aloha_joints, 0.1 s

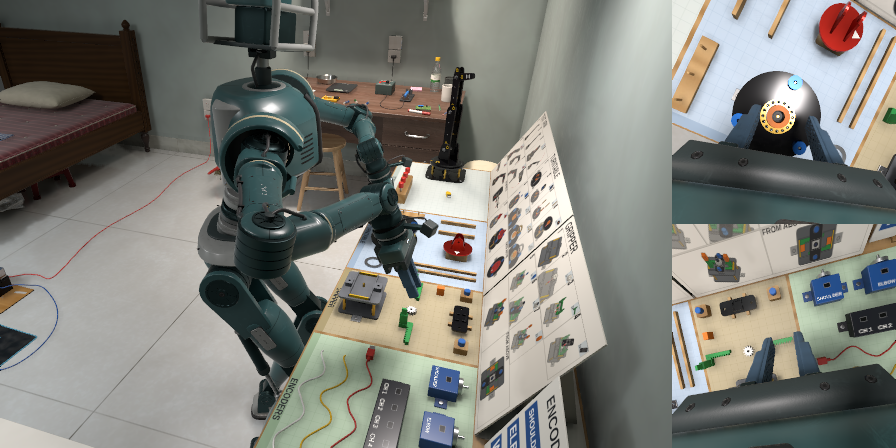R joints 79 86 -90 140 -123 77 76, 364 -334 935, 40 -13 -91, -30 -95 1, 27. L joints 64 41 -87 131 -138 90 85, 381 113 872, 41 -3 -91, -5 -100 0, 60. Torso joints 392. Base. Camera 188 -1161 1547, 1 87 -49, 100 0 2
[1.113, 0.719, -1.516, 2.286, -2.415, 1.569, 1.489, 0.55, 1.387, 1.500, -1.575, 2.438, -2.146, 1.342, 1.322, 0.24, 0.392, 0.000, 0.000, 0.000]

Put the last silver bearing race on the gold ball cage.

[1.132, 0.582, -1.538, 2.294, -2.396, 1.649, 1.549, 0.60, 1.385, 1.500, -1.577, 2.437, -2.149, 1.340, 1.322, 0.24, 0.393, 0.000, 0.000, 0.000]
